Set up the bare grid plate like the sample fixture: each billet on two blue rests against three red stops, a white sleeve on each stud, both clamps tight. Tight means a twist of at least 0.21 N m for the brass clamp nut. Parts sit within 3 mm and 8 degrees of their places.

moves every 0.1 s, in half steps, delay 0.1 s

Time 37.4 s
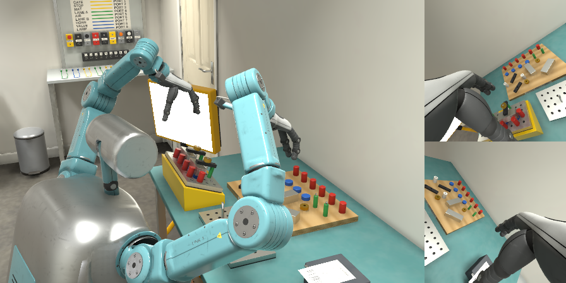C522 R533606482500600500580500560096t515488623i521606624m504606625e518608416 L473603566500600500420500440096t515512623i521394624m504394625e405596587

hold
R500498500 L500498500
R498490499e505496504 L498490499e506498501
R496482498e507492508 L497482497e510492502
R497474497e506484507 L497474497e509486500
R499468497e501476507 L498468499e505478498
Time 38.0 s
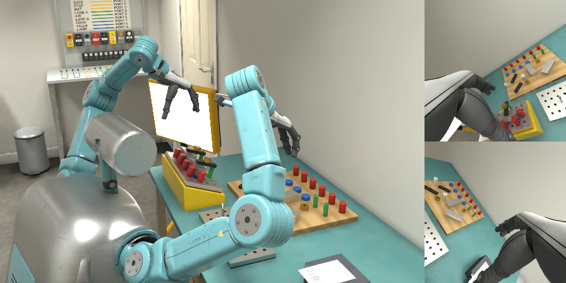C522 R533603482500600500580500560096t515488623i521606624m504606625e519606417 L473600565500600500420500440096t515512623i521394624m504394625e407594587

R498460499501500498500e499468506 L498462499501500498500e504472495
R497454501e498464510 L498454499e506466492
R498448499e496460514 L498448499e508464488
R500452500e495460511 L500452500e506462487
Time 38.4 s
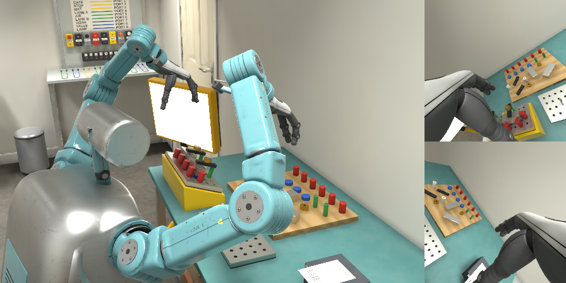C522 R532593482501600501580499560096t515488623i521606624m504606625e519598419 L472591565501600500420501440096t515512623i521394624m504394625e408587585

R500458500e494462504 L500458500e501464489
R500462500e495464502 L500460500e500466491
R500460500e495464502 L500460500e500464491
R500458500e494462504 L500460500e500464491
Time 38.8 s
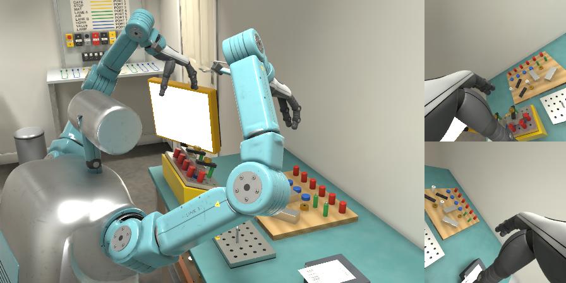C522 R532584481501600501580499560096t515488623i521606624m504606625e517590420 L472581565501600500420501440096t515512623i521394624m504394625e408579583

R500462500e493462501 L500462500e499466493
R502464501e494464499 L500464500e499466493
R500460500e494462504 L500460500e500464491
R500460500e494462504 L500460500e500464491
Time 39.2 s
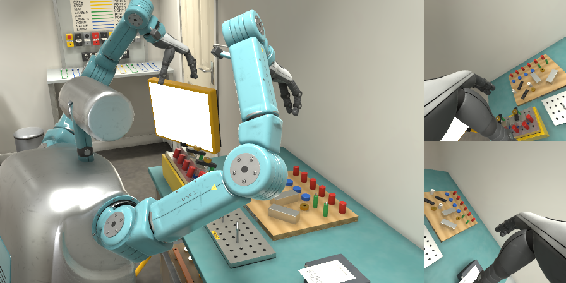C522 R533575481500600500580499560096t515488623i521606624m504606625e516582421 L472572565501600500420501440096t515512623i521394624m504394625e408571582

R500462500e495464502 L500462500e500464491
R500462500e495464502 L502462501e499464493
R502460501e494460504 L502458501e500462491
R500458500e493460501 L500460500e500462491
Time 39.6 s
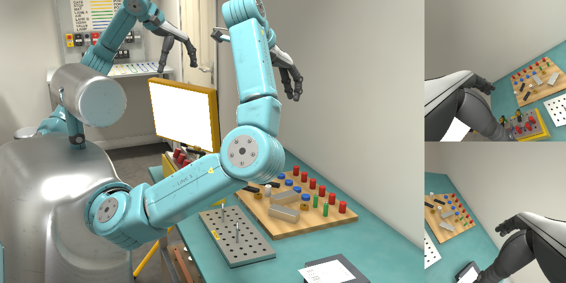C522 R533566481501600500580499560096t515488623i521606624m504606625e514573422 L472564565501600500420501440096t515512623i521394624m504394625e408563580

R500462500e495462502 L500462500e499464493
R500460500e494460504 L502460501e502464492
R502460501e494460504 L502460501e502464492
R501462503e495462502 L500462500e499464493
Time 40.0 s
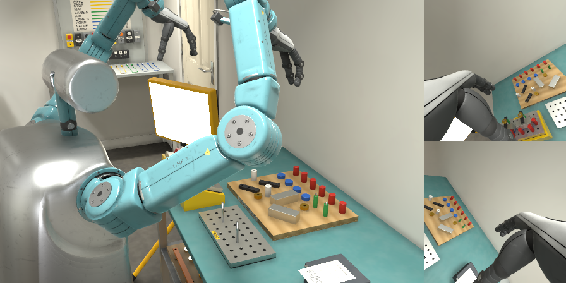C522 R533557481501600500580499560096t515488623i521606624m504606625e513565422 L473555565501600500420501440096t515512623i521394624m504394625e408556578

R500462500e495462502 L500462500e501464494
R500458500e495460502 L500458500e502462492
R502458501e495460502 L502458501e502462492
R502462501e495460502 L502460501e501462494
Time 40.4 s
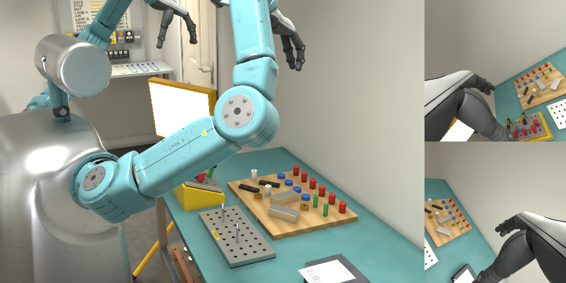C522 R533549482501600501580499560096t515488623i521606624m504606625e512556423 L473546565501600500420501440096t515512623i521394624m504394625e408547576

R502460501e495460502 L502460501e501462494
R502458501e494460504 L500460500e499460493
R499460502e494460504 L500462500e499462493
R500464500e497464503 L501464503e501464494
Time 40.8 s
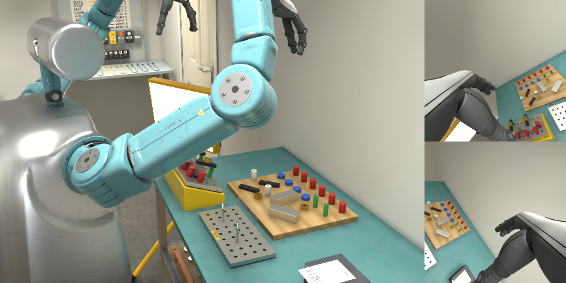C522 R533540482501600500580499560096t515488623i521606624m504606625e510548423 L473537565501600500420501440096t515512623i521394624m504394625e408539575

R502464501499500502500e497464503 L501464503499500502500e501464494
R502464501e497462503 L502462501e501462494
R500464500e498464499 L500464500e499464497
R500470500e500468496 L500470500e498468504
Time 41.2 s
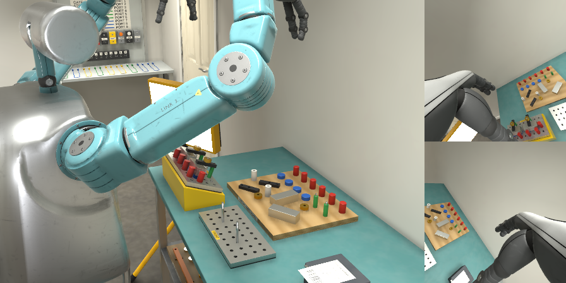C522 R533532482500600500580500560096t515488623i521606624m504606625e510540424 L473529565500600500420500440096t515512623i521394624m504394625e408531574

R501478503e500476496 L502478501e498476504
R501488503e499486497 L502488501e500486500
R502496501
hold
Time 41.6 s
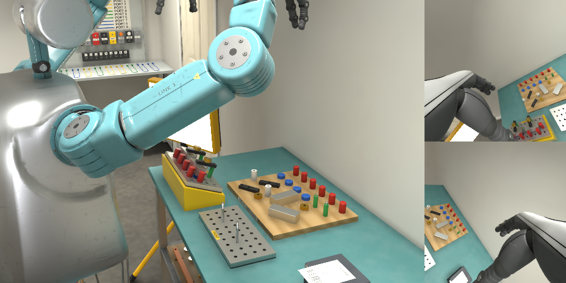C522 R533528482500600500580500560096t515488623i521606624m504606625e510536423 L473525565500600500420500440096t515512623i521394624m504394625e408528574

L500496500
hold
hold
hold
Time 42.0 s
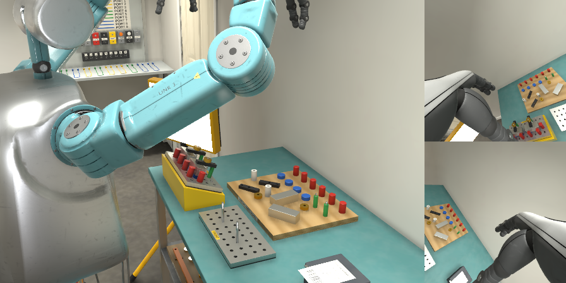C522 R533528482500600500580500560096t515488623i521606624m504606625e510536423 L473525566500600500420500440096t515512623i521394624m504394625e408528574

B500501496
B500503489
B501506481
B502508473
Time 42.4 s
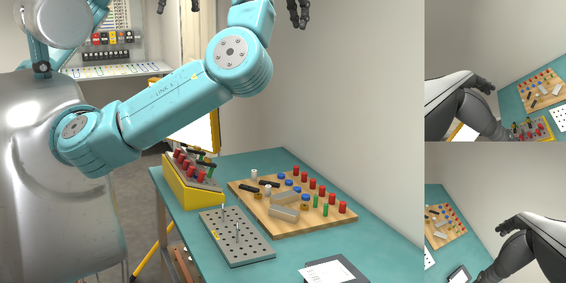C522 R533528479500600500582500557096t515488623i521606624m504606625e507536421 L476525564500600500418500443096t515512623i521394624m504394625e410528575

B502510465
B502512458
B503514452
B503515445
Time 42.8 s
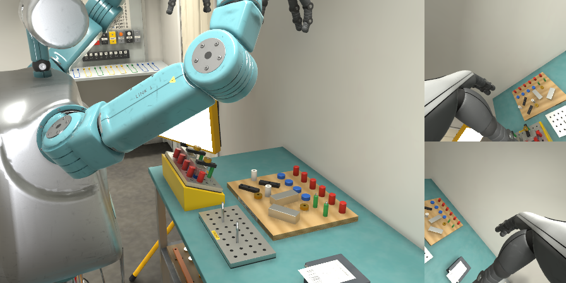C522 R531528467500600500589500546096t515488623i521606624m504606625e498536412 L485525559500600500411500454096t515512623i521394624m504394625e421528578

B503517439
B504519435
B505520431
B505521427
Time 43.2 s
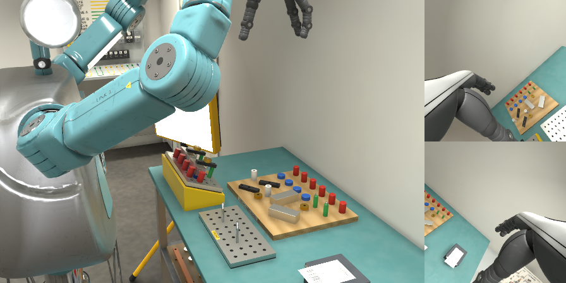C522 R524528449500600500596500527096t515488623i521606624m504606625e481536402 L497525548500600500404500473096t515512623i521394624m504394625e439528579

B505521423
B505522421
B505522421
B505523421
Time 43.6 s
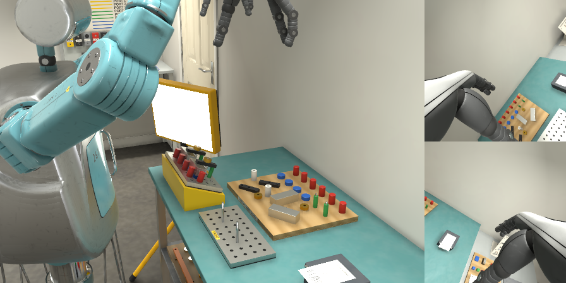C522 R511528429500600500600500503096t515488623i521606624m504606625e458536394 L510525531500600500400500497096t515512623i521394624m504394625e461528576

B505523421
B505522422
B505521424
B504520427
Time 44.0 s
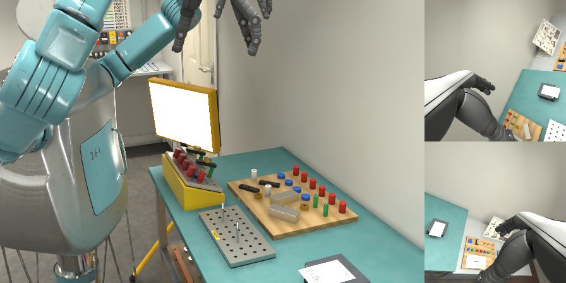C522 R494528413500600500598500479096t515488623i521606624m504606625e434536392 L518525513500600500402500521096t515512623i521394624m504394625e481528568

B504519431
B504518436
B503517442
B503515447
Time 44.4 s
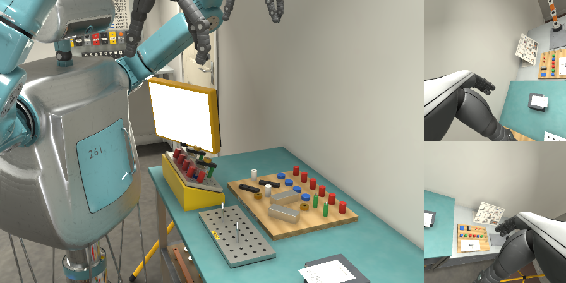C522 R477528403500600500591500459096t515488623i521606624m504606625e414536395 L520525496500600500409500541096t515512623i521394624m504394625e495528557

B503513453
B502511460
B501509468
B501507475
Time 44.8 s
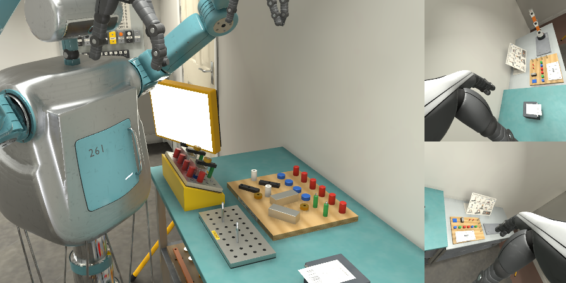C522 R465528398500600500585500448096t515488623i521606624m504606625e401536398 L520525485500600500415500552096t515512623i521394624m504394625e503528549

B501505483
B501503492
hold
hold
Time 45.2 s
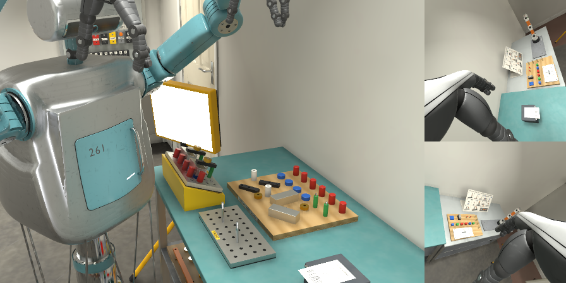C522 R463528397500600500584500445096t515488623i521606624m504606625e399536400 L520525483500600500416500555096t515512623i521394624m504394625e506528547

hold
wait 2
Li501500500
Li502500500m501500500
Lm502500500
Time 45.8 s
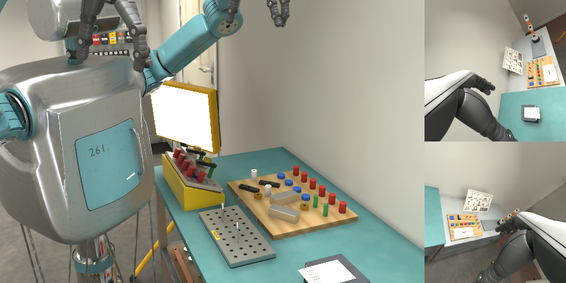C522 R463528398500600500584500445096t515488623i521606624m504606625e399536400 L520525483500600500416500555096t515512623i522395624m505394625e505528547

Li502500500
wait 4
L509522515500494500500t500495501i500508501m500506500e512506527
L518546532500486500500t500490501i500514501m500511500e521512556
L529566548500480500500t500488501i500514501m500512500e524516577
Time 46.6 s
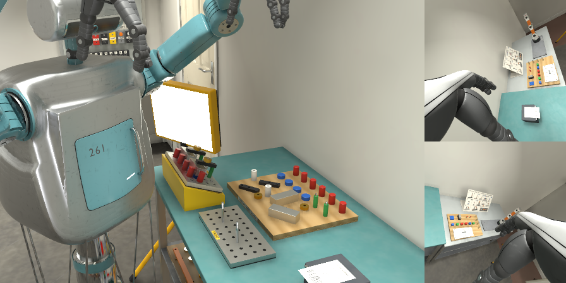C522 R462528397500600500584500445096t515488623i521606624m504606625e399536400 L521528485500600500415500552096t515509624i524400625m506397625e508529553

L534576555500478500500t500487500i500511500m500512500e519516588
L535582558500476500500t500488500i500511500m500512500e510514588
L533584559499474502500t500488500i500511500m500512500e507520580
L533584557499474502500t500494500i500504500m500511500e512534569
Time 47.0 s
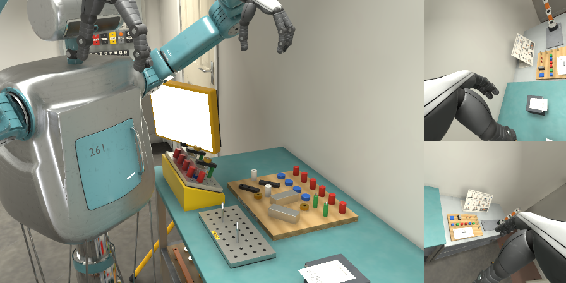C522 R463528398500600500584500445096t515488623i521606624m504606625e399536400 L528545497501600500407501536064t515494624i524416626m506413625e511533572

L535582558500476500500t500496500i500504500m500505500e515542559
L537584559502476501500t500496500m500503500e513544554
L535584558502476501500
L533582557500476500500t500497500i500502500m500503500
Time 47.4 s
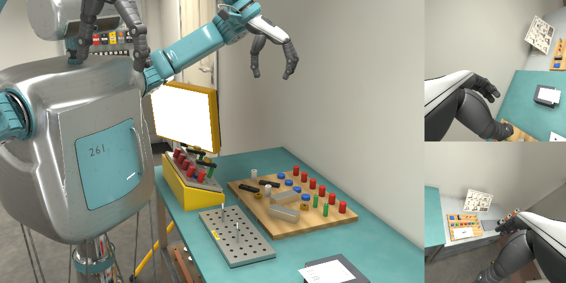C522 R463528398500600500584500445096t515488623i521606624m504606625e399536399 L536564509500600500402500518052t515487624i524421626m506420625e513543584

L535582558500474500500t500489499i499506499m500506499
L535582558500474500500t500499500i500500499m501500500
L535584558502476501500i500498500
L533584557502476501500
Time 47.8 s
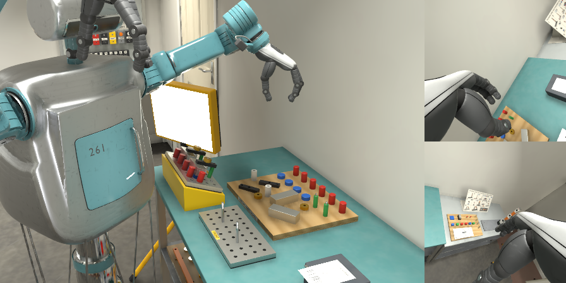C522 R463528398500600500584500445096t515488623i521606624m504606625e399536399 L544582522500600500400500499043t515482624i523424625m506423625e513553594

L533582559500476500500m500499500
L534582560500476500500e486534540
L535582558500474500500
L535582558500474500500
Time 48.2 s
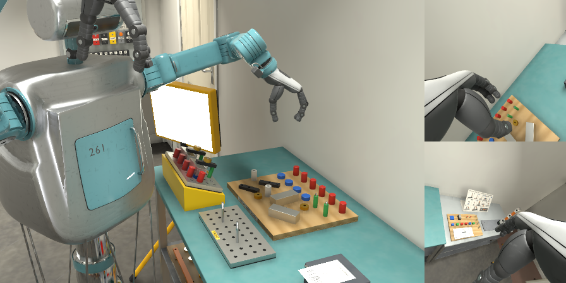C522 R463528398500600500584500445096t515488623i521606624m504606625e399536399 L551600535500600500402500481048t515485624i524421625m507421625e511561603

L535584558500476500500
L533584557501476498500
L533584557501476498500
L535582558500476500500
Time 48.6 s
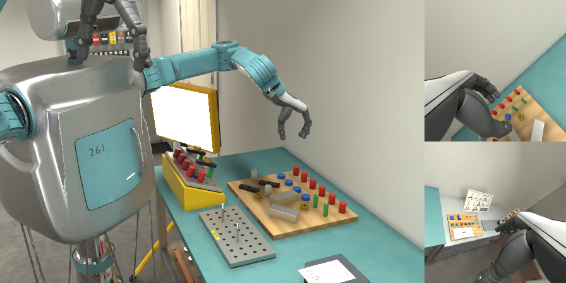C522 R463528398500600500584500445096t515488623i521606624m504606625e399536400 L558618548500600500407500463048t515485624i524421625m507421625e509569608

L535582558500474500500
L533584559501474498500
L533584559501476498500
L535582558500476500500
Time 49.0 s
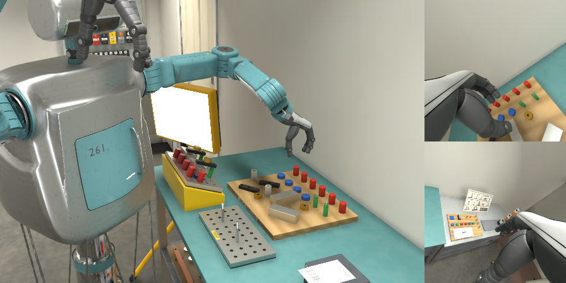C522 R463528398500600500584500445096t515488623i521606624m504606625e399536400 L566637561500600500416500446048t515485624i524421625m507421625e508574609

L534582555498476499500
L532586554499476497500
L531588552501476498500e517520473
L529590546501474498500
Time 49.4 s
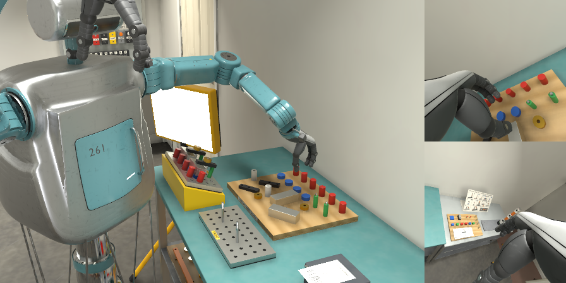C522 R463528398500600500584500445096t515488623i521606624m504606625e399536400 L573656573500600500427500431048t515485624i524421625m507421625e510578605

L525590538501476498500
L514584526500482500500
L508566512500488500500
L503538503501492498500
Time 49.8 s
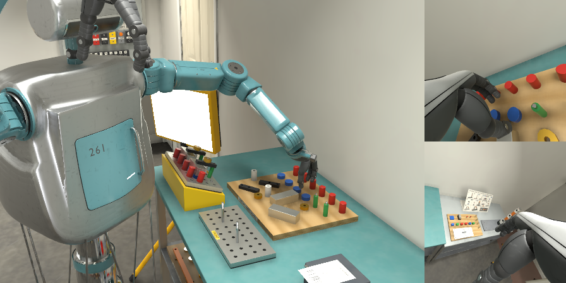C522 R463528398500600500584500445096t515488623i521606624m504606625e399536399 L578674580499600500439500421048t515485624i524421625m507421625e514586596

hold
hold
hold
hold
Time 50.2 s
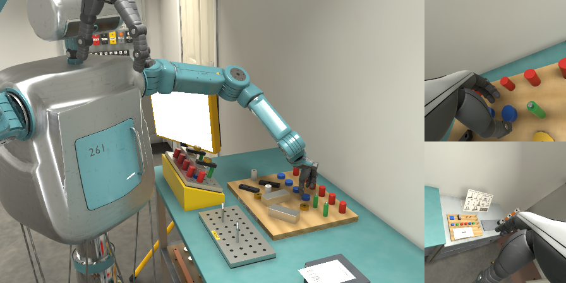C522 R463528398500600500584500445096t515488623i521606624m504606625e399536399 L578677580500600500441500419048t515485624i524421625m507421625e514587595

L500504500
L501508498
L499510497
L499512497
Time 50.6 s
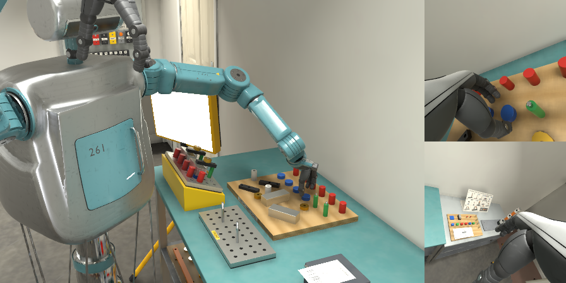C522 R463528398500600500584500445096t515488623i521606624m504606625e399536399 L578679580500600500441500419048t515485624i524421625m507421625e514588595

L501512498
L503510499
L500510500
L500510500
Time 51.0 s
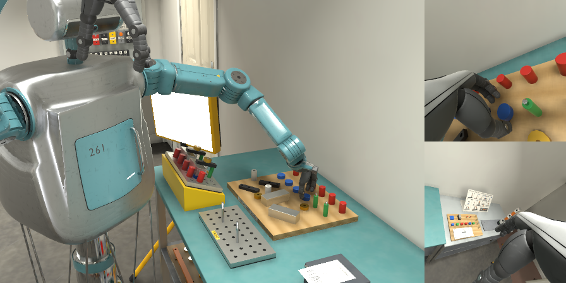C522 R463528398500600500584500445096t515488623i521606624m504606625e399536399 L578681580500600500441500419048t515485624i524421625m507421625e515589593

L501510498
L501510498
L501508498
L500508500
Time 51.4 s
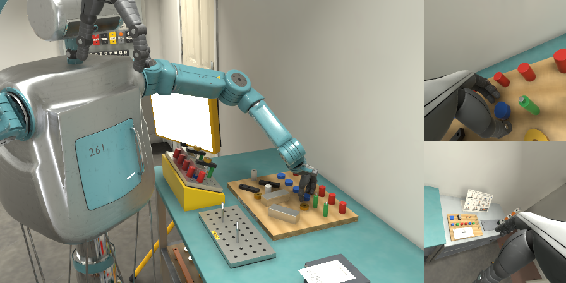C522 R463528398500600500584500445096t515488623i521606624m504606625e399536399 L578683580500600500441500419048t515485624i524421625m507421625e515591592

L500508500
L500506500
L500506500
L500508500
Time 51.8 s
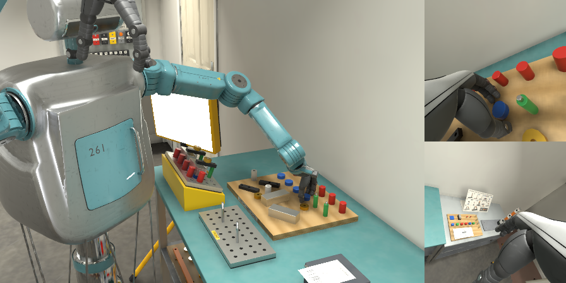C522 R462528398500600500584500445096t515488623i521606624m504606625e399536399 L578684580500600500441500419049t515485624i524421625m507421625e515591591

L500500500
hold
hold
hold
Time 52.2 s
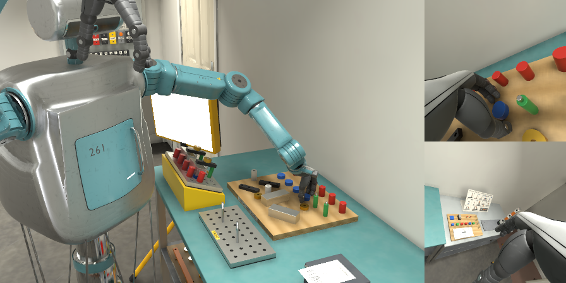C522 R463528398500600500584500445096t515488623i521606624m504606625e399536399 L578684580500600500441500419049t515485624i524421625m507421625e515591592

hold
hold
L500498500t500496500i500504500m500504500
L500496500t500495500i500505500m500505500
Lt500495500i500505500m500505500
